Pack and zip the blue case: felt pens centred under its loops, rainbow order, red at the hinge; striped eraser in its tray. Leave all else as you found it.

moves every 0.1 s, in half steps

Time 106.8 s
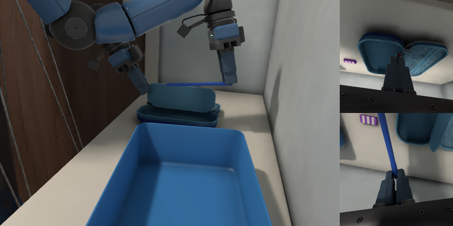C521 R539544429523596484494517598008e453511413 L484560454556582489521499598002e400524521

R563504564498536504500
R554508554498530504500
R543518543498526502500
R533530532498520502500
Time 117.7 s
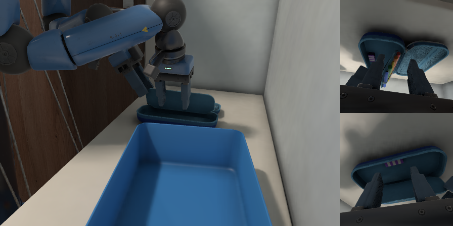C521 R503560431511596527406501534052e422525400 L485560454556582488522499598044e400524521

R471480456494554499500 L505500494506500503500
R467488452496562498500 L516504486515500508500
R467492452498566498500 L523506474521498512500
R469492454500568498500 L528506469522498515500
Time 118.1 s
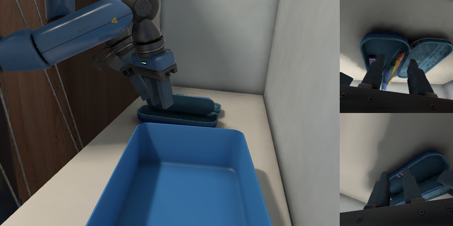C521 R496558422522596518428503570026e409526397 L487561450552586496521491597044e407525513

R471492454502568496500 L526510469521498514500
R469492452505568494500 L522514470519496512500
R465492452507564495500 L515520476515496510500
R463490450507556495500 L508524481511498507500
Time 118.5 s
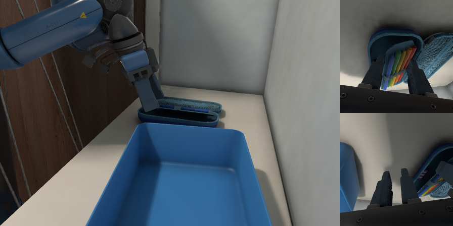C521 R488556410532594506477501597020e396526395 L493565443543590511521478595044e418526500

R465488456504542496500 L503524488507500505500
R470488464502526498500 L501522494504500502500
R481492476502512498500 L499516494
L499508494
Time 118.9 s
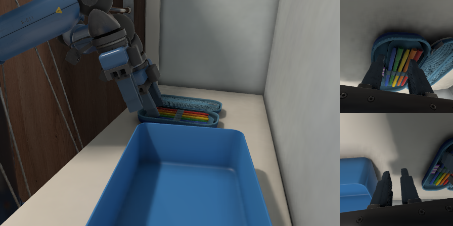C521 R483553403535594503495499600020e387524395 L493569442541590514521476595044e420526497

L499492494
L498472498
L502450504496500500500
L509432511492502501500
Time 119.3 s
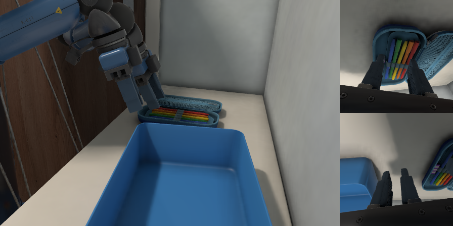C521 R483554403535594503494499600020e387524395 L493561442541590512521478595044e420526496

L519434526481504504516
L531448544465504506500
L538466555457506507500
L538482555455506509500
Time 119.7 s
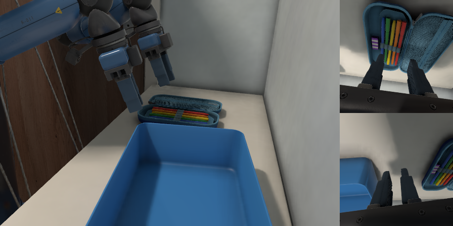C521 R483554403535594503494499600020e387524395 L500551452536592485526505596050e418526501

L535494550457504509500
L531504546457502509500
L531512546454500511500
L531518548454498515500
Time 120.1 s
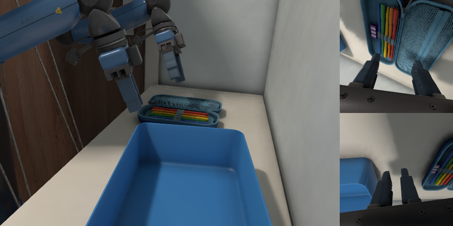C521 R483553403535594503494499600020e387524395 L506552461529586457526536590060e415526504

L531520548458498515500
R500500500 L531522548464496516500
L529520544472496513500
L522516535485498508500
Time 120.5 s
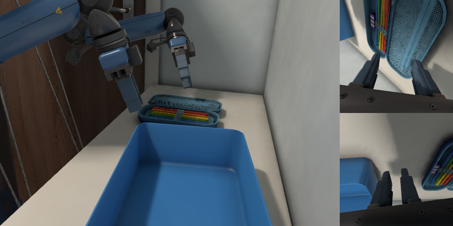C521 R483554403535594503494499600020e387524395 L514557473521572434518563575060e422526504

L512510521496498504500
L505504509
L500500502500500500500
hold
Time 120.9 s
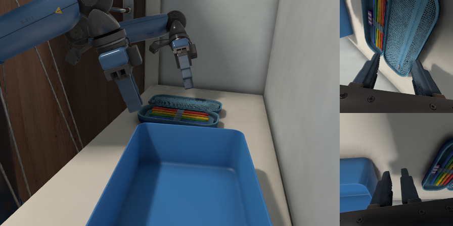C521 R483554403535594503494499600020e387524395 L515558475521572433517565575060e424526505

hold
R511512509502502500500
R524524521504506500500 L500502500
R539538533510516499500 L502516498498502500500
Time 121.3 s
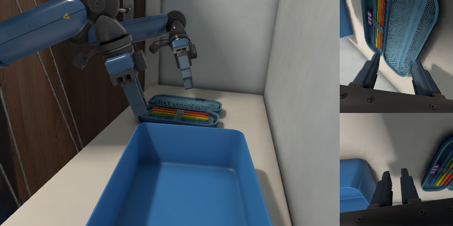C521 R485556405535594503497498600020e389525395 L515558475521572433517564575060e424526505

R552548540518524498500 L506530499496504502500
R557554545525530497500 L508536499
R555552545527532497500 L508536499498502502500
R543542545520524498500 L504532498
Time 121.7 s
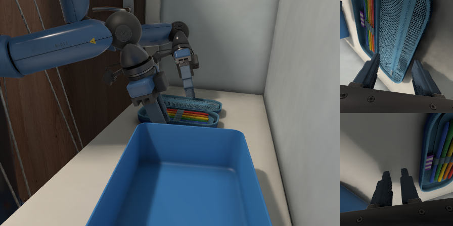C521 R499569416538592512520480596020e397526395 L517567474518570431518567572060e426525505

R531532546512514499500 L498526498
R518520540 L494514485
R509510529 L493502477
R504504515 L496494483
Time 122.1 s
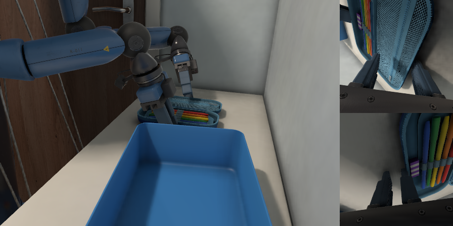C521 R502573424539591513524477594019e402526396 L516569471518570431517566573060e425526505

L500486496
R500500502 L500478498498502500500
L500472498
L499470494
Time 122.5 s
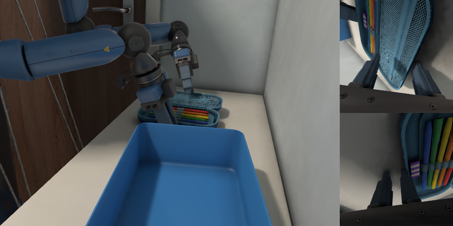C521 R502573424538591513524477594019e402526396 L516564471518570431518567572060e425526505

L495470487
L494468483
L494466479
L495468475
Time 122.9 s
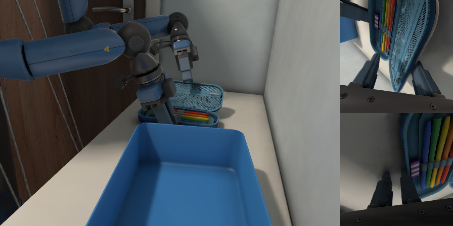C521 R502573424539591513524476594020e402526396 L515557467518570431518567572060e425526505

L493472471502500498500
L492474467523500495500
R498498498 L490472463543500491500
R492492481 L489474458554500486500
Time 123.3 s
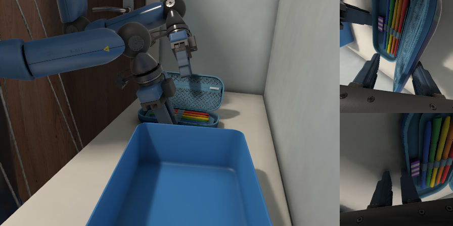C521 R502573424539591513524476594020e402526396 L513552461521580444521552583060e424526503

R484486464 L489478452558500484500
R464476462494494501500 L488486448556500486500
R444468465487488505500 L488492450552500488500
R439466471485488504500 L490502463542500489500
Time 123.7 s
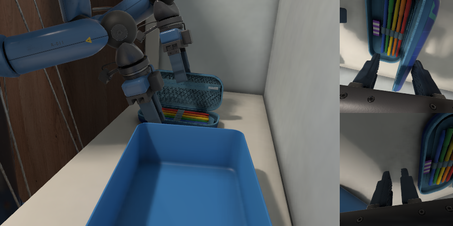C521 R493567415536593510518482597020e395526395 L510549448532594486524506597060e428525496

R444470478488490503500 L495510475533500492534
R457478485492492503500 L496518483525500493500
R469484488494496501500 L494524483519502494500
R483492494 L496528483514500498500
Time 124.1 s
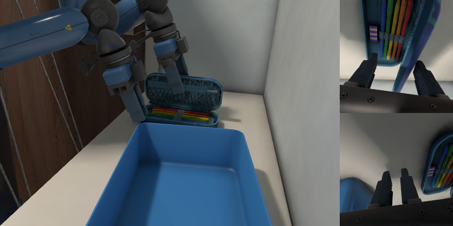C521 R484562412535593506514488598020e387524393 L509554444536593503524487596075e429524492

L496530483512500497500
L496530483512500497500
L496530483512500497500
L496528485510500497500
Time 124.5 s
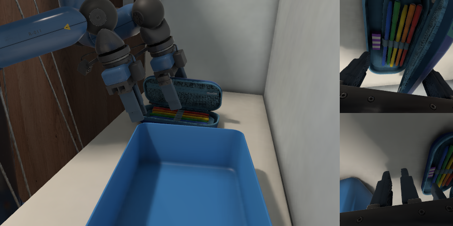C521 R484562412535593506514488598020e386524393 L508560441538592513523477594094e430523489

L497524488508500497500
L498512486
L496498485
L497476492
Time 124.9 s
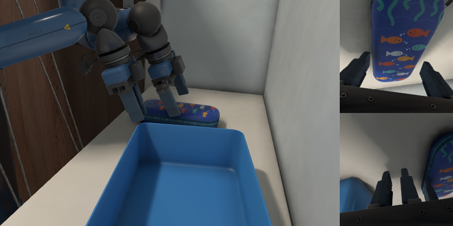C521 R484562412535594506514488598020e387524393 L507562438539591515523474594094e431523487

L498460498498500502460
L500460502488490503460
L502468504473480503460
L503474506461472508500
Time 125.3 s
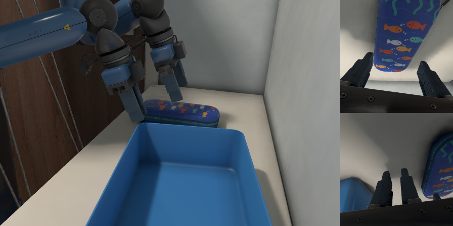C521 R484562412535593506514488598020e387524393 L507554438536593506514489598075e431523487

L502478504452466513460
L500484504448464518460
L500488502447464524460
L500490500446466528460
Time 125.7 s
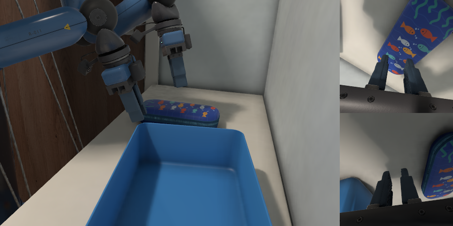C521 R484562412535593506514488598020e387524393 L507550439523594476485528595024e431524492

R500498502 L500492500448468530469
R500494520502502502500 L498494500452468537500
R499488542502504504500 L496496500453470541500
R498484568503510510500 L498498500455470543500
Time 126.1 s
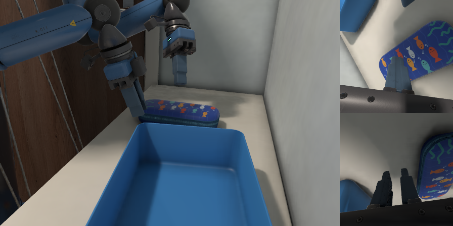C521 R483561418533594506517488598020e389525392 L507549439507584446452550572000e432524497

R496480592506516515500 L498500500459472546500
R496482606510522515500 L498502502462474550500
R497488614512528515500 L498506504466474552500
R499496617510532519500 L499508506470476555500
